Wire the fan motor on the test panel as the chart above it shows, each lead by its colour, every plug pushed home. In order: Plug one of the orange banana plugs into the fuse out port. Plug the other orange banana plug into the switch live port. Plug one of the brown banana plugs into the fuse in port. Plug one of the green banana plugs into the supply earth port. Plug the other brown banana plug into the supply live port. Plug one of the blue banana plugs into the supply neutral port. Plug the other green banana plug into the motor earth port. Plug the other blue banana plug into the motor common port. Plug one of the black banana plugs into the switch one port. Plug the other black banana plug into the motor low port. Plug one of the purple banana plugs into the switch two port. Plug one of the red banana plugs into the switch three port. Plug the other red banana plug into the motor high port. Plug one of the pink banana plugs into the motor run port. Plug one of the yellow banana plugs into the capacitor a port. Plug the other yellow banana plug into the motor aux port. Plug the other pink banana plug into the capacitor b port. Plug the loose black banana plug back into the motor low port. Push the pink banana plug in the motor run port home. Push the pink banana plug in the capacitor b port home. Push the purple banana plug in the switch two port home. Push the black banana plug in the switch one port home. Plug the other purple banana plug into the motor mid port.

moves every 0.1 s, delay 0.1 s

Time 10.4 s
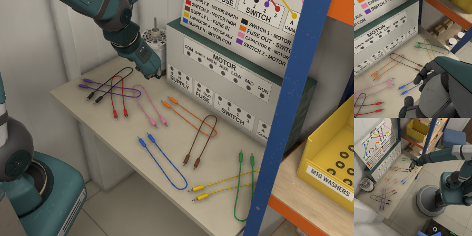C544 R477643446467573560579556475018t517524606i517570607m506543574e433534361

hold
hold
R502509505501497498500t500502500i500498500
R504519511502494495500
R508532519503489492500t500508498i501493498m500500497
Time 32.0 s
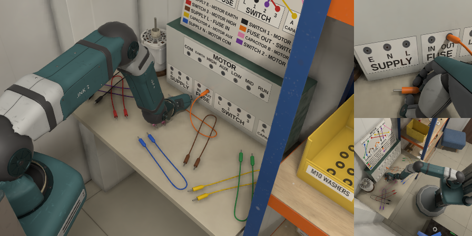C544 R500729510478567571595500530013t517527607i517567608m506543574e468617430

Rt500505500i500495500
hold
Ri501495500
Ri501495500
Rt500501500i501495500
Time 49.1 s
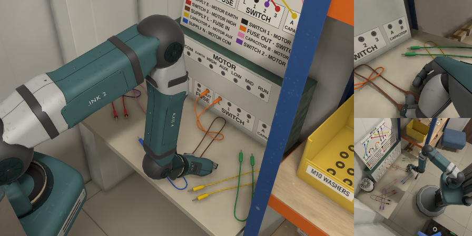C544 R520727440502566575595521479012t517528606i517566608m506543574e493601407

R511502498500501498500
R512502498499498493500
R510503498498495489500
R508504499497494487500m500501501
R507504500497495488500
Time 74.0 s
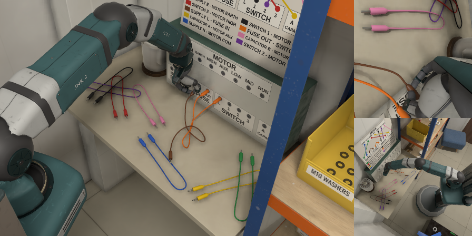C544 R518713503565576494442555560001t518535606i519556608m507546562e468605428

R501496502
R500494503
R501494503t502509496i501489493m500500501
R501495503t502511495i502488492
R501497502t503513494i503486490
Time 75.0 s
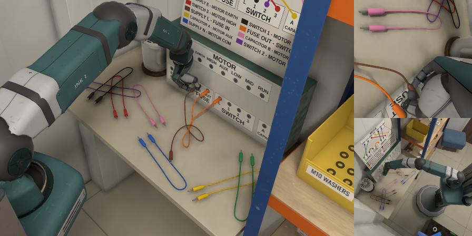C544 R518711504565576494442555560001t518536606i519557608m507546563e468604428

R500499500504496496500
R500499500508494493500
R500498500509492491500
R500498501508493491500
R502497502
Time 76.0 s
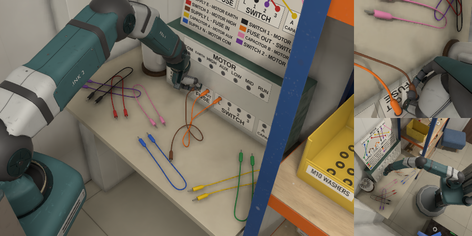C544 R520710506574567510442555560001t518536606i519557608m507546563e468600427

R509497507
R508496506
Rt501517490i503482489
hold
R504496504
R501497502
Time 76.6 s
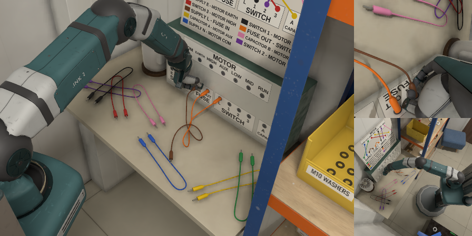C544 R521711506574567510442555560000t519537605i519557608m507546563e468601427

R500497501
R499498500
hold
hold
R500500500
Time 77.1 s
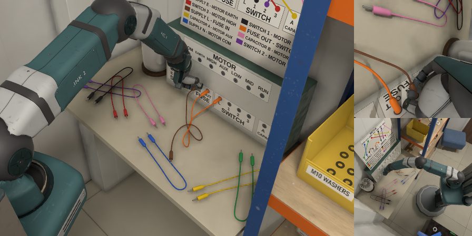C544 R521711506574566510442555560000t518537605i518557609m507546563e468600427

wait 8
Rt501511494i502489493
Rt500502499i500498499
Rt500498500i500502500
Rt500496501i500504500
Rt500494501i499507499m500499502
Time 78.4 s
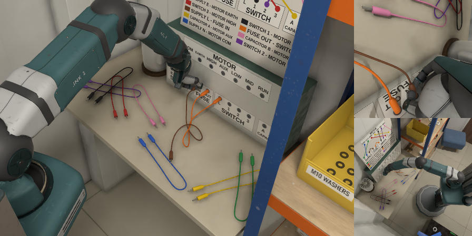C544 R521710506574566511442555560003t518535606i518559609m507546563e468600427

Rt499494501m500499505
Rt500498500i500503499m500500506
Rm500500506
R497498499t500501500i500499500m500500505
R490492498500499500500m500499504
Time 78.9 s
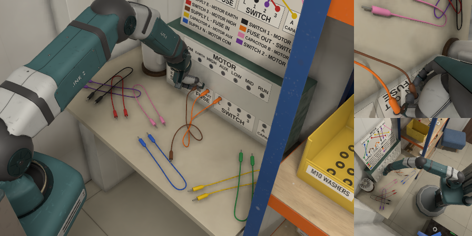C544 R521711506574567510442555560010t518530606i518564608m507545570e468600427

R480484494500498500500m500499503
R468479484500498501500
R465480472503505504500
R472487461509522511500
R483494455515537517500
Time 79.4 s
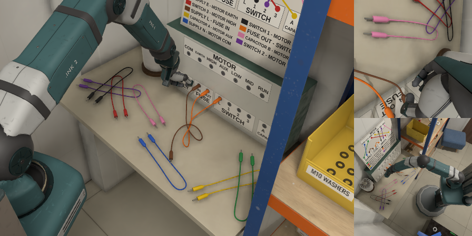C544 R507702498572569510443551565009t518530607i518564608m507544573e462582423

R491498456518545521500
R495500458519546522500
R496501459520546523500
R496501459521546523500
R496500459523546523500
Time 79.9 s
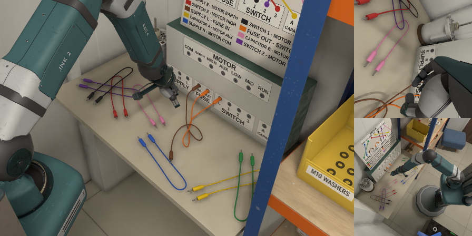C544 R502703475539592491501509600009t518530607i518564608m507544573e465571415

R496500458524545523500m500500501
R496501458524544523500
R496502458525543524500
R495502459526543524500
R495505457527541523500
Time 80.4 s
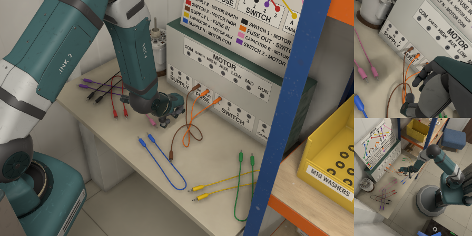C544 R497703452496597525579488560009t518530607i518564608m507543574e471569409

R495512455527539521500
R494520456524534518500
R495529462515522511500
R497533471506512505500
R498529479502506501500
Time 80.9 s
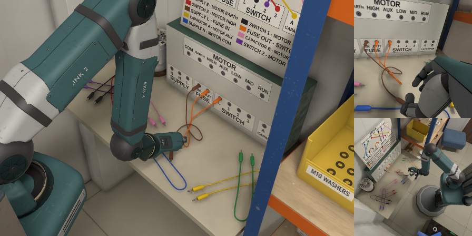C544 R495711435492581558599500514009t518530607i518564608m507543574e484586410

R499519486
R500509493
hold
hold
hold
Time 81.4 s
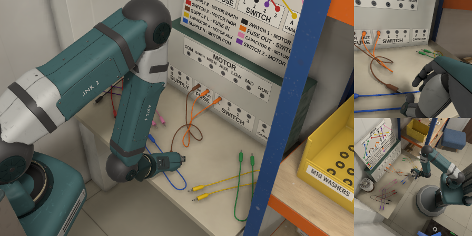C544 R495718431494581559599500510009t518530607i518564608m507543574e487593410

R508496500500501500500t500498500i500501500
R518492500500503499500
R532487500500504497500
R544483501500505495500i500501500
R553480501500505494500
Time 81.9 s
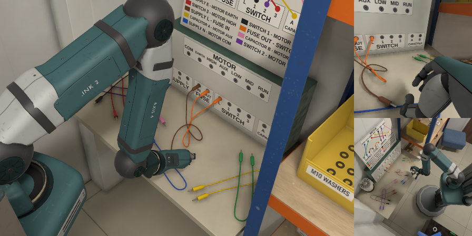C544 R509712431502581559600495504011t518528607i518565608m507543574e489587405

R558480500500506494500
R561488500499506494500
R559499499499505495500
R546514499499504497500
R533524498500503498500
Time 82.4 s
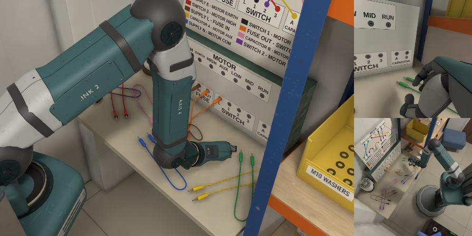C544 R536710432512581558599487496011t518528607i518565608m507544574e494585396

R521525498500502499500
R514519498
R507510498500501500500
hold
R500500499
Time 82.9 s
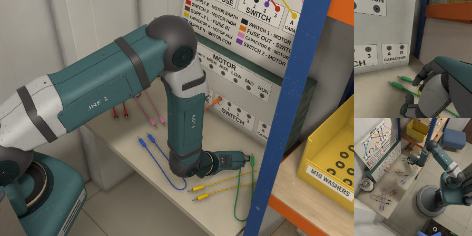C544 R542718432514581558599487494011t518528607i518565608m507543574e498594396

hold
R501501501
R506502506
R512504512500499500500
R519507519
R523510523500498499500
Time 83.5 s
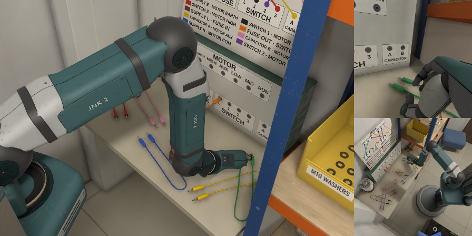C544 R545719436514580558599487495011t518528607i518565608m507543574e498597397

R520515520
R513520513
R507519506
R501514501500500500500
R494508500500500502500
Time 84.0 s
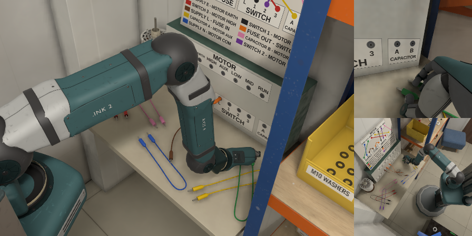C544 R553728443513580558599486497011t518528607i518565608m507544574e499607399

R488504501501501504500
R487504501501502509500
R490505501501504512500
R494503501500503509500
Rt499499501
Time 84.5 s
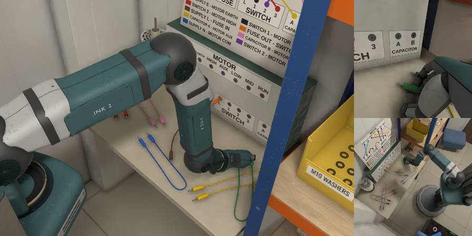C544 R548730444506581559600498492010t518529606i518566608m507543574e498604400

hold
Rt499499500m499500500
Rt499505500i500495500
hold
Ri500495500
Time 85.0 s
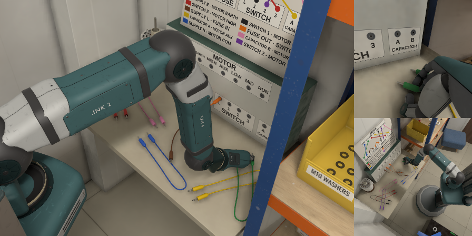C544 R548730444505581558600500492008t518531606i518564608m506543574e498604401

Ri501495500
Ri501495500
Rt500501500i501495500
Rt500498500i500499500
Rt500502498i500496498m500500499
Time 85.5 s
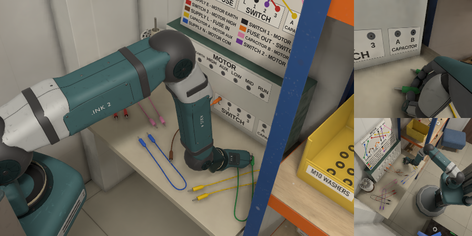C544 R547730444505581558600500492002t518534606i519558608m506543574e498604401

Rt500507497i501492496m501500497
Rt501510496i502490495
Rm500500497
Rt500510496m500500497
Rm500500497
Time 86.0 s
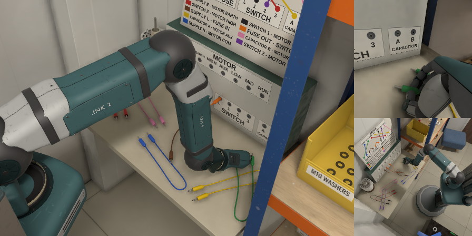C544 R547730444505581558600500492000t519535606i520557607m506543570e498604401

R500497500i500491495m500500497
R501492500
R501488500t501508496i501492496m500500497
R500487500t501504497i501495498m500500497
R500488500t501503498i501496498m500500497
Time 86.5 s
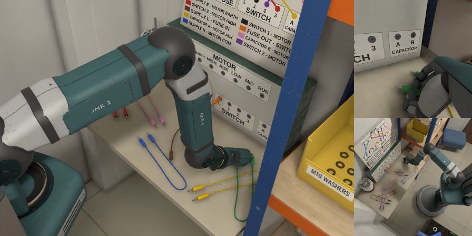C544 R547727444505581558600500492000t518535606i519556607m506543566e497600400

R500489500t500504498i500496498m500501498
R500493500
Rm500501499
hold
hold
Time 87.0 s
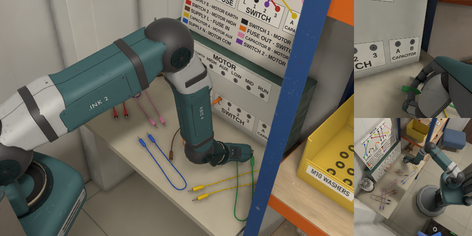C544 R547723444505581558600500492001t518534606i519556607m506544563e497597400

R500491500t500507497i501494497
R500481501t500508496i501492496
R497468503501501501500t501509496i502492496
R493461507503502504500
R485459517506503507500t501510495i502491495
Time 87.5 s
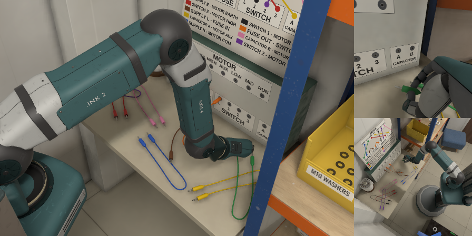C544 R547714444504580559600501492001t518535606i519556607m506545563e493587399

R476463528508504511500
R468473536509506515500
R464482540510507517500t501512494i501489494
R462491542510508518500t501514493i502487493
R462496543509508518500t501513493i502488493
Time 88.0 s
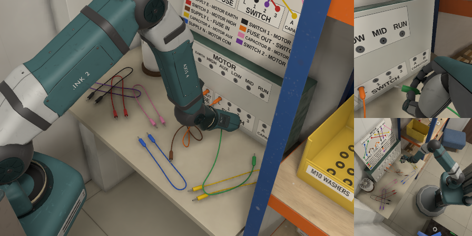C544 R532699460493570571595526483000t518535606i519556608m506545563e481575404

R461499543508509518500t501514492
R461500543507509518500t501515491i503486491
R461500543506510518500t501514492i502487492m500501499
R461500543505510518500t502513493i502488493
R461500543504510517500i502488492
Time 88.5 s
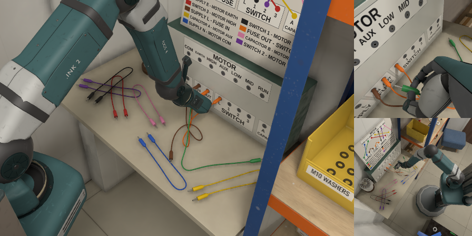C544 R512698482486557581578557473001t517535606i519556608m506545562e470575414

R460501543503511517500t502515491i503486491
R460502543502512517500i503487492
R461505543501512516500i502486491
R462511541500512515500t502517490i503484490
R465519539499512514500t502516490i503485490
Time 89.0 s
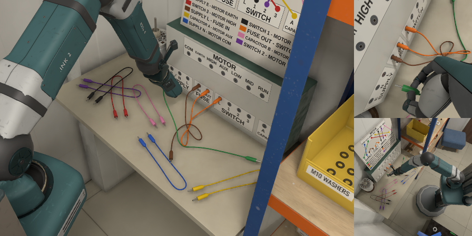C544 R492699504488550586551577462001t518535606i519556608m506545562e458581424

R475524539499511511500t502515492i503487492
R487525538499510509500t502515491i503486491
R503519532499507505500t502517490i504484490
R514510526500504502500t502519488i504483488
R516504518500502500500
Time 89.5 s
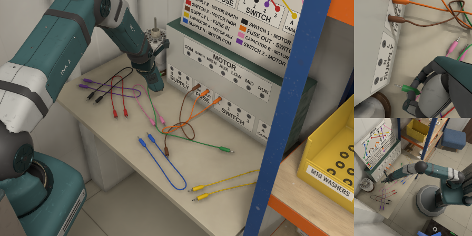C544 R485710522495551586531583453000t518535606i519556608m506545562e455598432

R512502511500501500500t502517490i504484490
R507501505t501513493i502488493
Rt501509495i502491495
Ri501492495
Rt501509495
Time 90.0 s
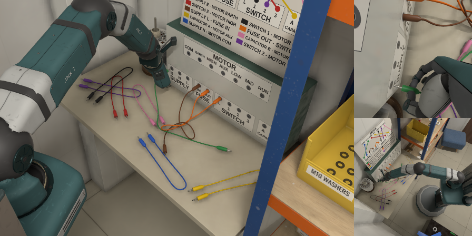C544 R489711527496551586530583452001t517535607i520556608m506545562e457602433

R500500500
hold
hold
hold
R500501500497496499500
R501501501494493499500
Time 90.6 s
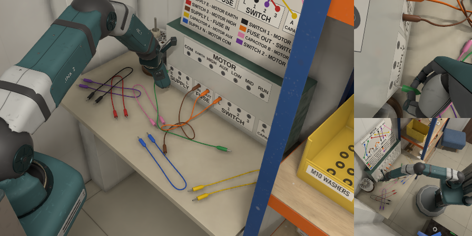C544 R489711527496551586530583452001t517535606i519556608m506545562e457603433

R502501502495495499500
R503500503
R503499503
R504499502
R504499502
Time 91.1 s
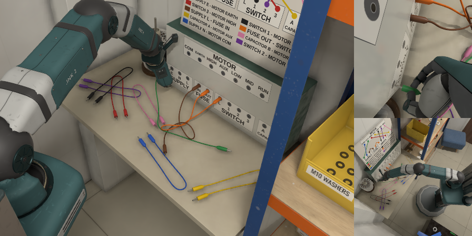C544 R490711528491556583534580450001t517535606i519556608m506545562e457605433

R504500502
R503500501
hold
Rt502510495i502491495m500500501
Rt502512494i502489494
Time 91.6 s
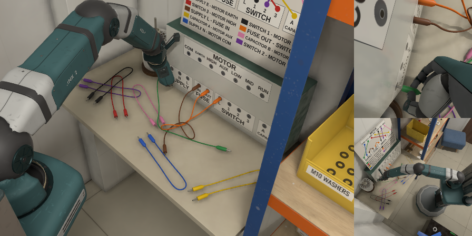C544 R491711528491556582534579450001t517535606i519556608m506545562e458606433

R501499501500501500500t502515492i503487492
R501499502502503500500t503516490i503485490
R502500502504504500500t503518489i504483489
R503499503503503500500t503519488i504483488
R504499504
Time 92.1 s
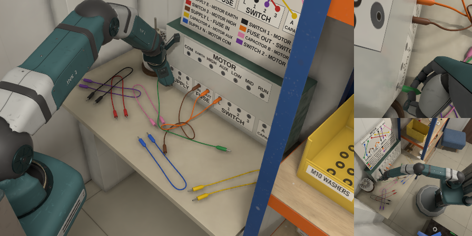C544 R492711529494553585532581451001t517535606i519556608m506545563e458606433

R505499505
R505498505
R507498507500501500500
R508498508
R508498508
